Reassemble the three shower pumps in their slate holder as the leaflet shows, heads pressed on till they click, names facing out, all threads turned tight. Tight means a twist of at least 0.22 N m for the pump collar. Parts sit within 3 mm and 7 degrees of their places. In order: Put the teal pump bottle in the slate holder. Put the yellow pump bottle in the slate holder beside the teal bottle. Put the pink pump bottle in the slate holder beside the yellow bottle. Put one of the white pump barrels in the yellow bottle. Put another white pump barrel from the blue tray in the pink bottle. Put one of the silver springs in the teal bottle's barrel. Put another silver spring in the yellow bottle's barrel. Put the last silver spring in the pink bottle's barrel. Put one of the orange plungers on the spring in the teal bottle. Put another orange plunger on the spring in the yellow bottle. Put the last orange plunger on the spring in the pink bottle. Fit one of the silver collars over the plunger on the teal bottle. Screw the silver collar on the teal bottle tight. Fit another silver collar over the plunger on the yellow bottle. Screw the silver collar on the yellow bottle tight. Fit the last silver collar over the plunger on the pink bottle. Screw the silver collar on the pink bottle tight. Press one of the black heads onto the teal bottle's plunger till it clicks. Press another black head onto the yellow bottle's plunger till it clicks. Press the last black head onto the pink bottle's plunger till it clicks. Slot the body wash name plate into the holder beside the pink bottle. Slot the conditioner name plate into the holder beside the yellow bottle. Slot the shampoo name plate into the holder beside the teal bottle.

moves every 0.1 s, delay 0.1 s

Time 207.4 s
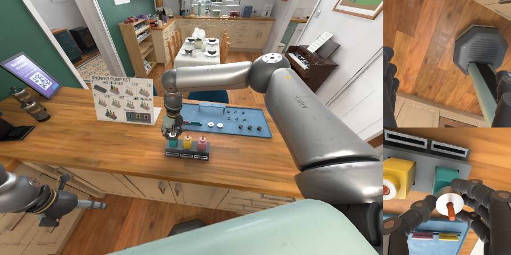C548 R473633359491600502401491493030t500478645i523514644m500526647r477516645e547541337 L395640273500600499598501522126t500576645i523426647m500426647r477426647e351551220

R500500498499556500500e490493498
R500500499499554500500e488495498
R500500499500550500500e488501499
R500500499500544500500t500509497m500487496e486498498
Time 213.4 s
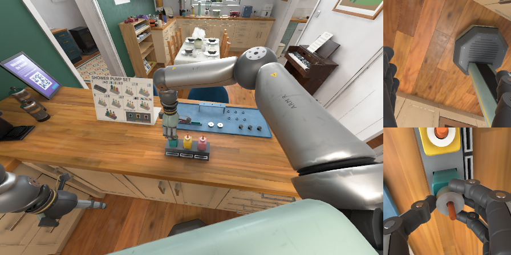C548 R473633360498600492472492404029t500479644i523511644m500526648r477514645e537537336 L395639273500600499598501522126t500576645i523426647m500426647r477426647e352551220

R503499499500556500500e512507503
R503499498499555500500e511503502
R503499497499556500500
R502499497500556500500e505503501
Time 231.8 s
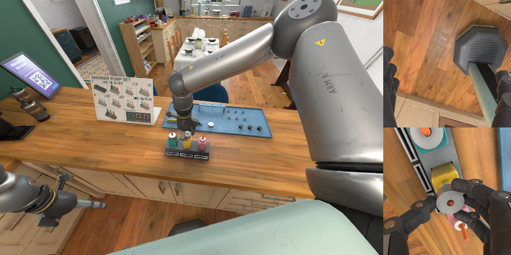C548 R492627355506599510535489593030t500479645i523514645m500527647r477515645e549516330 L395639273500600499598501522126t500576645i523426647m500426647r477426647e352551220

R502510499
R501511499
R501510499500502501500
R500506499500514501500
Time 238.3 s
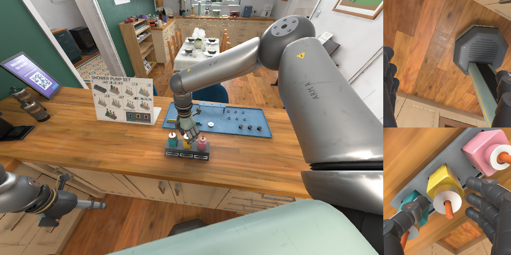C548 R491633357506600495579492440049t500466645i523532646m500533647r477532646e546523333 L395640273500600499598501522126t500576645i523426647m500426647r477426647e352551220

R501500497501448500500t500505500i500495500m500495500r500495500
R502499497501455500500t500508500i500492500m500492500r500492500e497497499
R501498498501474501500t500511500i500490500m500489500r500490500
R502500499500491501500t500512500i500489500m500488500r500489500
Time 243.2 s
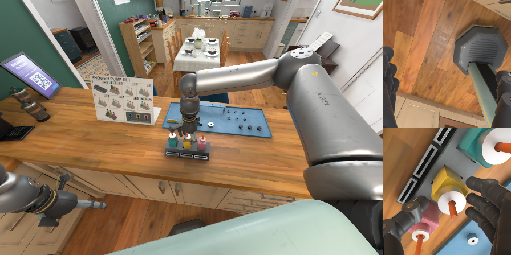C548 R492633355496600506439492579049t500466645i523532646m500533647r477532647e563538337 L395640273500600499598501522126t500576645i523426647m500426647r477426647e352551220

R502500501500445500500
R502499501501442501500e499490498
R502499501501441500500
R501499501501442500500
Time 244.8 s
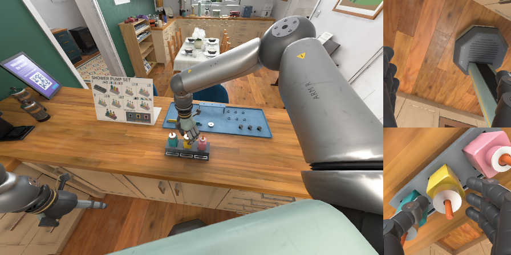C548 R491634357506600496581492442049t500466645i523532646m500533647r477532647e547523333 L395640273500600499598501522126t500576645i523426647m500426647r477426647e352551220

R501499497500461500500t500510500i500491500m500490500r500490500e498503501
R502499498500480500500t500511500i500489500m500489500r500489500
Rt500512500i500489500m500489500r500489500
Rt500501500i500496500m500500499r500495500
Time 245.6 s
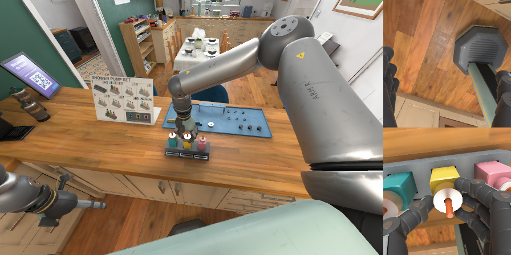C548 R491634356508600499598492484030t500476645i523518646m500524647r477516646e546523333 L395640273500600499598501522126t500576645i523426647m500426647r477426647e352551220

R501499499t500531485i500485494m500479493r500486495
R501499499500501500500t500527487i500486495r500492497
R501499500500512500500t500520492i500488496m500480494r500499500
R502499500500525500500t500518493i500489496r500503501
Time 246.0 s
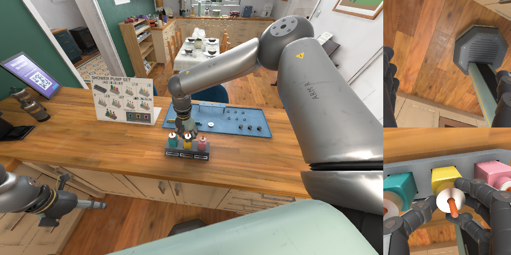C548 R491634356508600499598492481027t500481644i523518646m500526647r477504641e546523333 L395640273500600499598501522126t500576645i523426647m500426647r477426647e352551220

R502499501500537500500
R503499501500547500500
R503500501500551500500
R503500500500551500500t500520492i500488496m500479494
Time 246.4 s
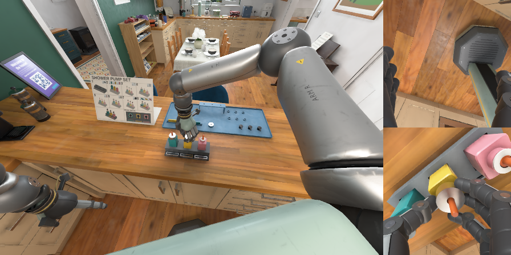C548 R491634357505600495571492430028t500480644i523518646m500526647r477507643e549528335 L395640273500600499598501522126t500576645i523426647m500426647r477426647e352551220

R504499500499552500500t500519492m500480494
R504499499499553500500t500521491i500487495m500478493r500499500e513513503
R504500499500552500500t500524489i500485494m500477492r500497499e513511502
R504499498500552500500t500527486i500484493m500475491r500496498
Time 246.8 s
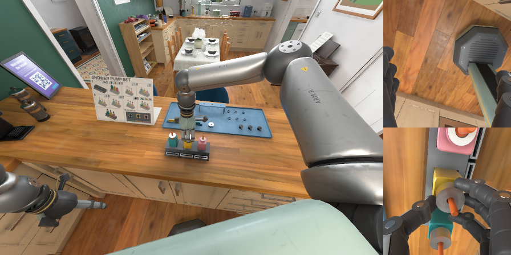C548 R492634357500600493501493400028t500480644i523518646m500526647r477506643e555534336 L395640273500600499598501522126t500576645i523426647m500426647r477426647e352551219

R504499497499551500500t500527487m500475492
R504499497499552500500e510504500
R503499498499552500500r500499500e509499499
R503499497499552500500
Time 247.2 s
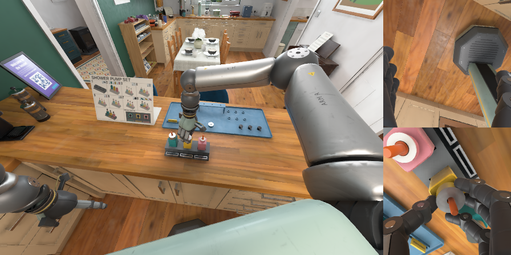C548 R493634357495600495431493428027t500481644i523518646m500526647r477503641e561538337 L395640273500600499598501522126t500576645i523426647m500426647r477426647e351551219

R502499496499551500500e505503500
R501499496499551500500e505498499
R500499496500552500500e502502500
R500499496500552500500e500504501
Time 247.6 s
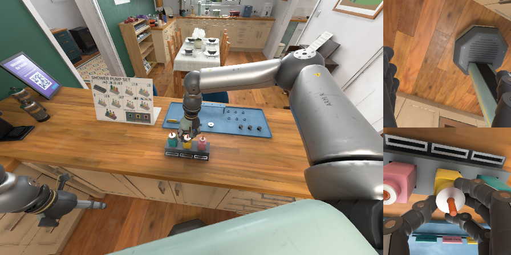C548 R493634356492600500400492496027t500481644i523518646m500526647r477503641e565538336 L395639273500600499598501522126t500576645i523426647m500426647r477426647e351550219

R500499496499552500500e496497500
R500499496499551500500e493494500
R499499496499547500500e491493500
R499499497499539500500t500524489i500489496m500470489e492498501
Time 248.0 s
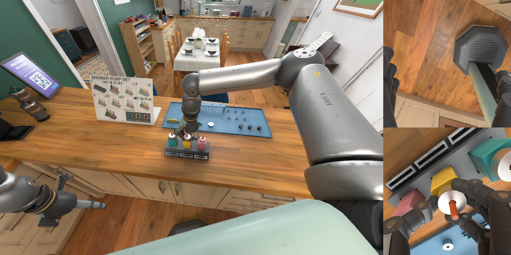C548 R493634355495600505425492566028t500483643i523513644m500529648r477503642e565538336 L395639273500600499598501522126t500576645i523426647m500426647r477426647e351551219

R500499499500530500500i500493497m500468488r500496498
R500499499500523500500i500496499r500494497
R501499499500516501500t500525488i500499500m500466487r500491496
R501499500500511501500m500464486r500499500
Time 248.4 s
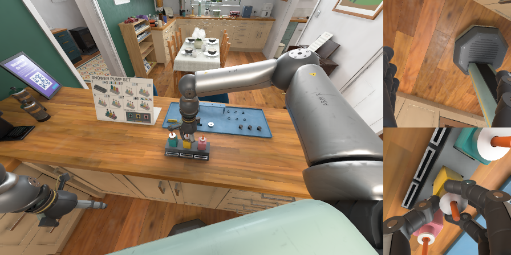C548 R492634355497600507457492590028t500484643i523505642m500530648r477501640e562539337 L395640273500600499598501522126t500576645i523426647m500426647r477426647e352551220

R502499500500506500500i500502502m500463486r500503502
Ri500503502r500502501
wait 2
Rt500513494i500502501m500478494r500500501
Rt500501500i500501500m500498500r500500501
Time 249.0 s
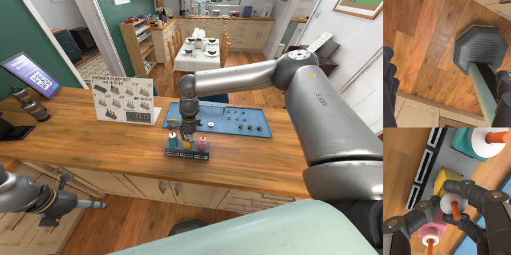C548 R492634355497600507462492592028t500485643i523505642m500530649r477500640e563539337 L395640273500600499598501522126t500576645i523426647m500426647r477426647e352551220

Rt500499500m500501500r500501500
hold
Rt500500499i500502501r500502500
Rt500499500i500503501m500500499
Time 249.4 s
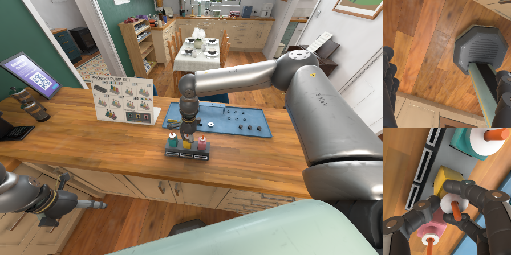C548 R492634355497600507463492593033t500483644i523505642m500533649r477500640e562539337 L395640273500600499598501522126t500576645i523426647m500426647r477426647e351551220

R501499499t500496500i500507501m500503499r500506501
Rt500489500i500520503m500505498r500520504
Rt500487501i500525504m500506498r500528506
Rt500488501i500532504m500506498r500538506
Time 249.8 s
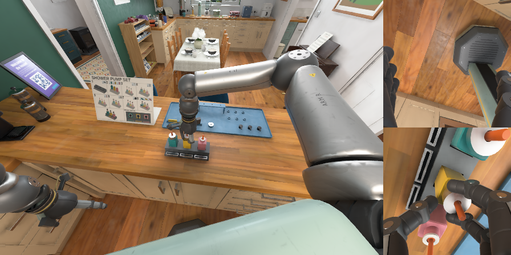C548 R492634355498600507463493593048t500475644i523514642m500541648r477508640e562539337 L395640273500600499598501522126t500576645i523426647m500426647r477426647e351551220

Rt500492501i500533503m500502498r500539505
Ri500531502m500496498r500539504
Ri500527502m500489499r500537503
Ri500525502m500483500r500536503
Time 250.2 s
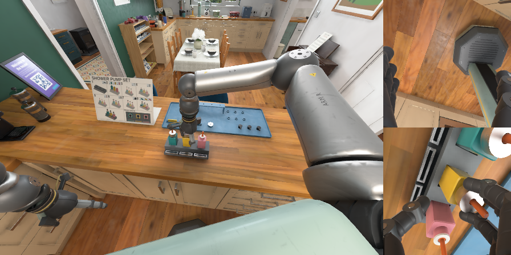C548 R493633356498600507464492593070t500468645i523530644m500556645r477524643e562539338 L394640274499600499598501522126t500576645i523426647m500426647r477426647e351551221

Rm500477500r500536502
Ri500522502m500473500r500536502
Rm500469499r500537501
Rm500465498r500537501
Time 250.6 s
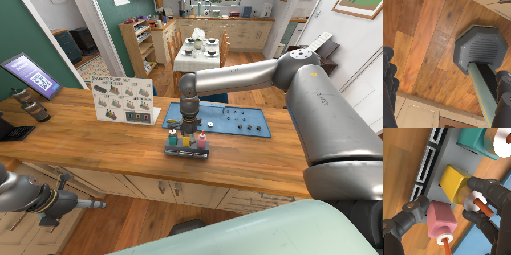C548 R493633356498600508464492593073t500467645i523533646m500558645r477528644e562539338 L394640274499600499598501522126t500576645i523426647m500426647r477426647e351550221

Rm500461498r500538501
Rm500458497r500539501
Ri500520501m500455495r500539500
Ri500519501m500452494
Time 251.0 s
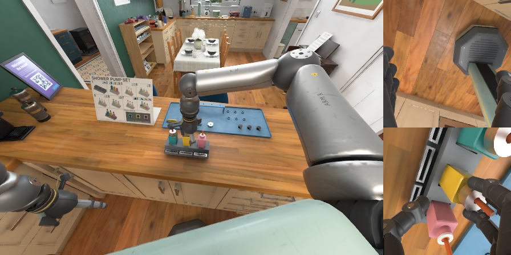C548 R493633356498600509465491593073t500467645i523534646m500558645r477528646e562539338 L394640274499600499598501522126t500576645i523426647m500426647r477426647e351550221

Ri500518501m500450493r500539499
Ri500499500m500463493r500524499
Ri500485499m500496500r500482500
Ri500483499m500504502r500471501
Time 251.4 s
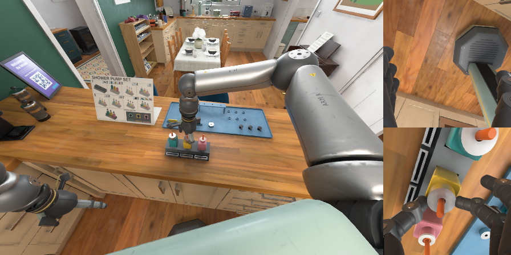C548 R492634356497600508464491593030t500467645i523548648m500515640r477561646e563539336 L395640273500600499598501522126t500576645i523426647m500426647r477426647e352550219

Rt500510498i500502500m500501504r500499501
Rt500522494i500502500m500494502r500504501
Rt500528491i500498500m500489500r500502501
Rt500519493i500495499m500489498r500496500
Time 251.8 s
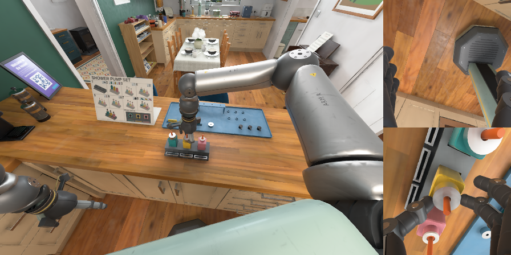C548 R492633356497600508464492593029t500477643i523542647m500524645r477549648e562539337 L395639273499600499598501522126t500576645i523426647m500426647r477426647e351551220

Rt500516495i500492499m500483497r500492499
Rt500508499i500497499m500482497r500497499
Rt500502501i500501500m500484498r500502499
Rt500501500i500503500m500487498
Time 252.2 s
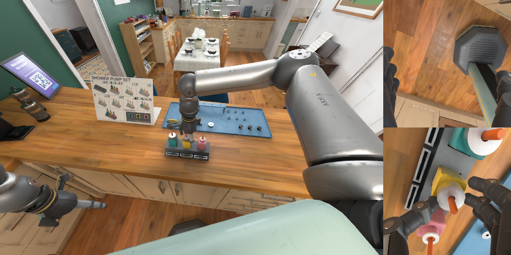C548 R492633356497600508464492593028t500481643i523535646m500527647r477543648e562539337 L395640273500600499598501522126t500576645i523426647m500426647r477426647e351551219

Rt500501499i500501500m500496499r500501500
Ri500499500m500501500r500498501
Rt500501499i500499500m500502500r500498501
Ri500501500r500500501
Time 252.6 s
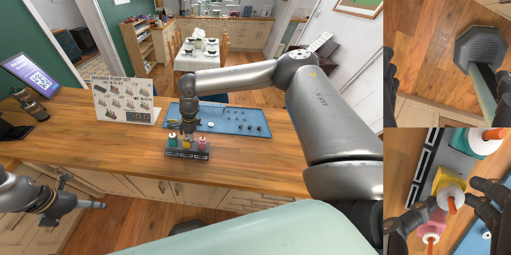C548 R492634356497600508464492593031t500480643i523536646m500529648r477544648e562539337 L395640273500600499598501522126t500576645i523426647m500426647r477426647e351551220

Rt500499500m500501500r500501500
Rt500498500i500503500m500502500r500503500
Rt500491500i500505500m500507499r500506499
Rt500486502i500504501m500508499r500505499
Rt500486502i500501500m500505499r500502499
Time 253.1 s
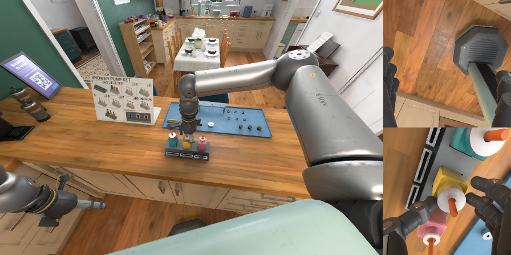C548 R492634355497600507463492593037t500477643i523539646m500532647r477547648e562539337 L395640273500600499598501522126t500576645i523426647m500426647r477426647e351551219

Ri500499500m500501500
Rt500494501i500497500m500499500r500498499
Ri500497500
Ri500497500r500498500
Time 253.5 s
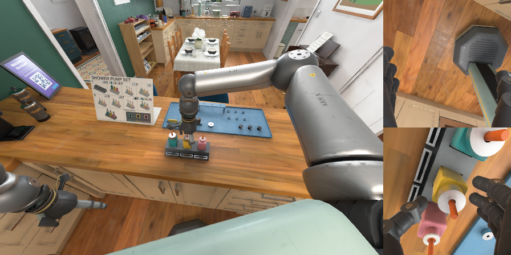C548 R492634355497600507463492593055t500464645i523539647m500536647r477548647e562539337 L395640273500600499598501522126t500576645i523426647m500426647r477426647e352551219

Ri500497500r500498500
R501499499500499500500t500501500i500499500m500498500r500499500
R502499500500489500500t500504500i500496500m500495500r500496500e500495499
R502500500500476500500i500495500r500493500
R502499500501462500500t500503500i500495500r500490500
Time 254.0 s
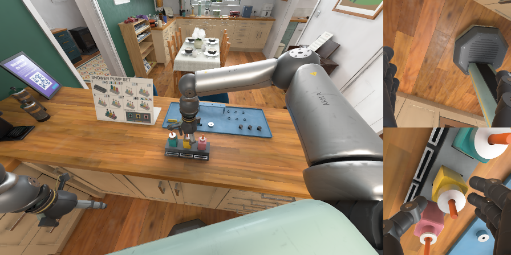C548 R492633356497600507453492588051t500465645i523535647m500534647r477545647e562538337 L395639273500600499598501522126t500576645i523426647m500426647r477426647e352551219

R502499501501453500500r500489500
R502499501500454501500t500504500m500498500r500500499e501491498
R502499501500458501500t500501500i500499500r500499500
R501499500501473500500t500504500i500496500m500495500r500497500
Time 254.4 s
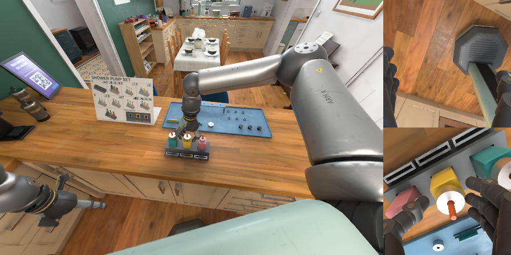C548 R492634356493600503409492542046t500468645i523532647m500531647r477537646e564535336 L395639273500600499598501522126t500576645i523426647m500426647r477426647e351551219

Rt500507500i500492500m500493500r500492500
R501500499500499500500t500510500i500490500m500490500r500490500
Rt500511500i500489500m500489500r500489500
Rt500502500i500495500m500499500r500488500
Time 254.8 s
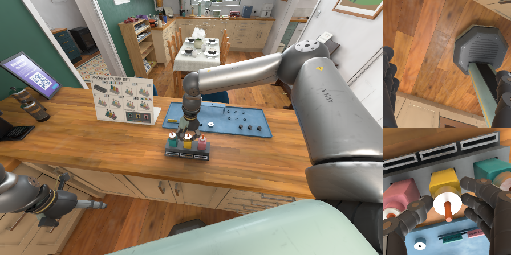C548 R492634356493600502404492527033t500474645i523524647m500525647r477529647e564534336 L395639273500600499598501522126t500576645i523426647m500426647r477426647e352551219

Rt500499500i500494500r500488500
Rt500505498i500499499m500494498r500501499
Rt500511497i500496499m500491498r500501499
Rt500517494i500495497m500488497r500499498
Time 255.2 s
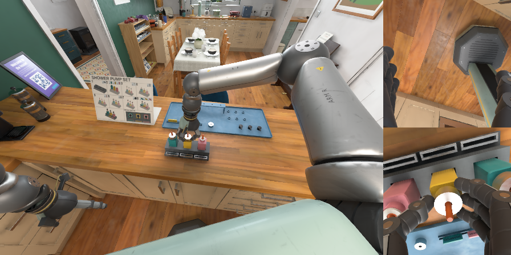C548 R492634356493600502404492527032t500475645i523518646m500525647r477520646e564534336 L395639273500600499598501522126t500576645i523426647m500426647r477426647e351551220

Rt500517495i500494498m500487497
Rt500514495m500485496r500497499
Rm500483496r500498500
Rm500481495r500497500
hold
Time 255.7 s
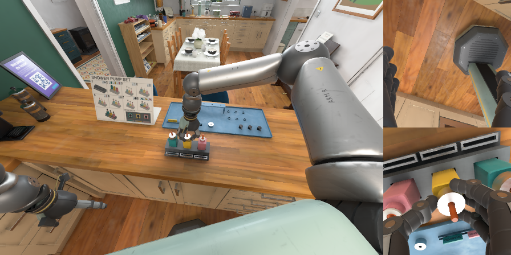C548 R492634356493600502404492527030t500480644i523512644m500527648r477518645e564534336 L395639273500600499598501522126t500576645i523426647m500426647r477426647e352551219

Rt500514495i500498500m500480494r500496499
Rt500522490i500494498m500476492r500492497
R501499499500501500500t500523490m500475492
R501499499500508500500t500523490i500495498m500474492r500492497
R501499499500516500500
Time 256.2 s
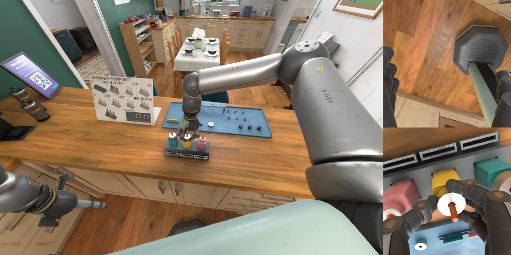C548 R492634356493600502405492529029t500481644i523507643m500528648r477517645e564534336 L395639273500600499598501522126t500576645i523426647m500426647r477426647e352551219

R501499498500525500500m500473491
R501499498499532500500
R500499498499535500500e497506502
R500499499500535500500
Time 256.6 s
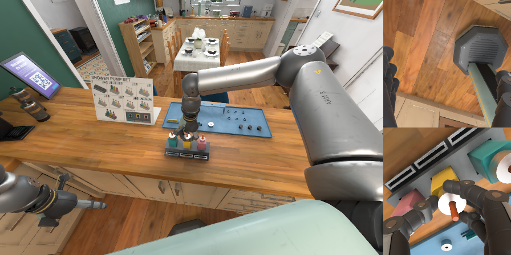C548 R492634356494600504423493563028t500482644i523503641m500528648r477515644e564537336 L395639273500600499598501522126t500576645i523426647m500426647r477426647e351551219

R500499499500530500500i500504502m500471490
R501499500500523500500
R502499500500516500500i500501500
R501499500500510500500i500499499r500496499e497499500
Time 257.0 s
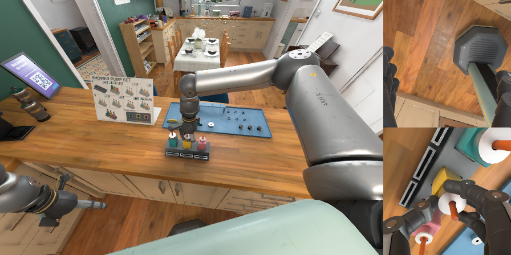C548 R492634356497600506452493588028t500482644i523505642m500528648r477514644e563539337 L395640273500600499598501522126t500576645i523426647m500426647r477426647e352551220

R501499500500506500500
hold
hold
R500499499t500517493m500476493r500497499
Rt500507498m500491498r500499500
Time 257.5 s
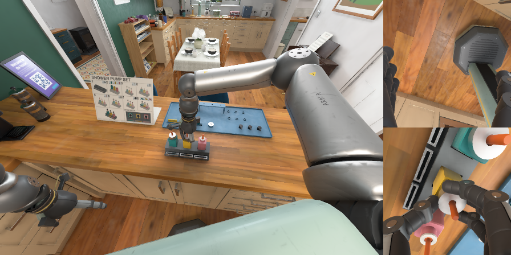C548 R492634356497600507458493591028t500482644i523503641m500528648r477515644e562538337 L395639273500600499598501522126t500576645i523426647m500426647r477426647e352551220

R500499499t500499500m500501500r500501500
Ri500501500
Rt500499500i500502500r500501500
Rm500500499r500501500
Rt500498500i500504501m500502500r500503500
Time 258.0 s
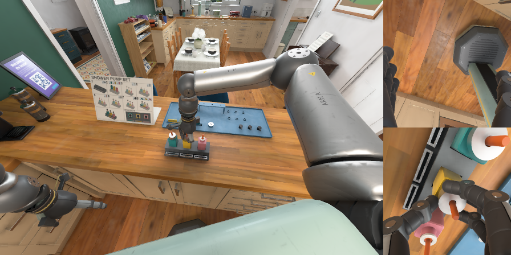C548 R492633356497600507459493591033t500480644i523504641m500531649r477516644e562538337 L395639273500600499598501522126t500576645i523426647m500426647r477426647e351551219

Rt500493500i500513503m500505499r500508501
Rt500488500i500523504m500507498r500515501
R501500499t500488500i500529504r500517501
Ri500518503m500501499r500509501
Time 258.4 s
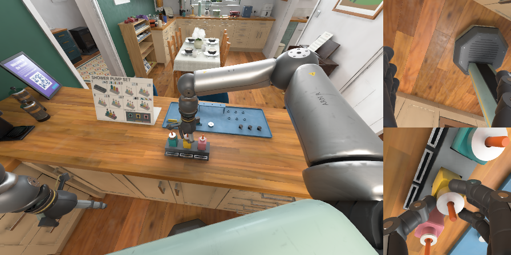C548 R492633356497600507459493591042t500475645i523515643m500535647r477524645e562538337 L395639273500600499598501522126t500576645i523426647m500426647r477426647e351551220

Ri500508502m500498500r500503501
Ri500501501m500497500r500499501
Rm500496500
hold
hold
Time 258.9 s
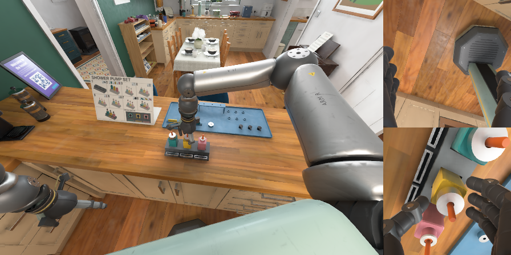C548 R491634355497600507459493591050t500466645i523532646m500534647r477532647e562538337 L395639273500600499598501522126t500576645i523426647m500426647r477426647e352551219

R502494499
R502487499m500499500
R501474499e499476495
R502464500500498500500e500467492
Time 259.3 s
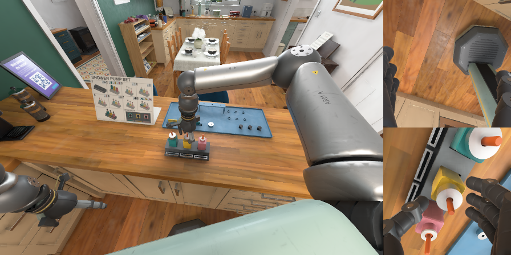C548 R492630355497600506459493591048t500466645i523532646m500533647r477532647e562537337 L395639273500600499598501522126t500576645i523426647m500426647r477426647e352551219

R509472508501485500500e507477493
R518490519501469500500e513491496
R523506527500459500500e513499498
R525515530500455500500e512507500
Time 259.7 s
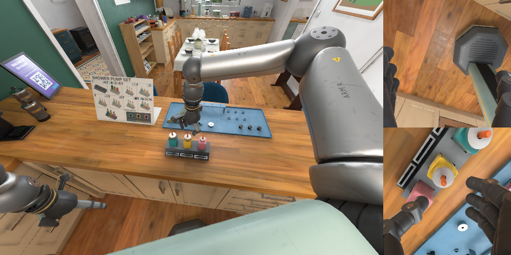C548 R496622362495600506433492574048t500466645i523532646m500532647r477532647e566528334 L395640274500600499598500522126t500576645i523426647m500426647r477426647e352551220

R526520530501453500500
R527521530501451500500
R527521531501449500500
R527521531501448500500e489504503
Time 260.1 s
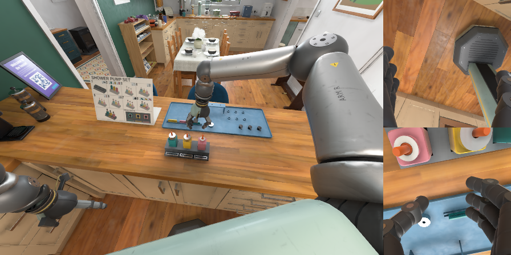C548 R507630374492600501401492512048t500466645i523532646m500532647r477532647e569530334 L395640273500600499598501522126t500576645i523426647m500426647r477426647e351551219

R527522532502448500500e483504504
R527522532502448500500e478507505
R526521531501450500500e473511506
R526521531501450500500e472516506
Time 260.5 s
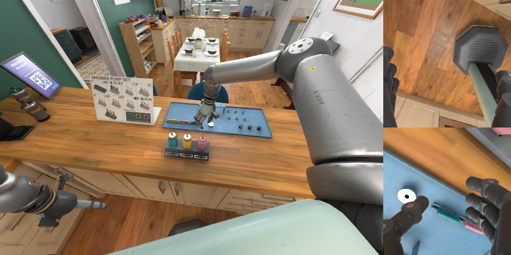C548 R519641390494600494426492433048t500466645i523532646m500532647r477532647e560534336 L395639273500600499598501522126t500576645i523426647m500426647r477426647e351551219

R525519528501453500500e476524506
R522517525501458500500e478532506
R518514519501468500500e481528504
R512509511501479500500e486520502
